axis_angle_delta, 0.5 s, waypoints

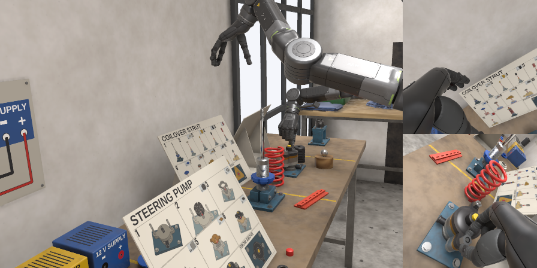R 528 -378 109, 0 0 -100, 1 100 0, 4, tips 16 33 124, 16 60 125, 6 45 63, -10 43 56, -22 41 51. L 614 47 501, 0 0 -100, -100 0 0, 96, tips 15 12 123, 21 -106 124, 4 -106 125, -13 -107 122, -28 -104 102. Base. Camera 78 1254 567, 47 -85 -23, -88 -48 -5

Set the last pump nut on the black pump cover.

right position: 0.0 -0.1 -0.1; rotation: -0.01 0.00 -1.00 46.3; gripper: 0.0; thumb: 0.1 1.7 -0.6; index: 0.3 -1.5 -0.5; middle: 0.0 -0.1 0.0; ring: 0.0 0.0 0.0; little: 0.1 0.0 0.1
left position: 0.0 -0.1 0.0
base: 0.0 0.0 0.0
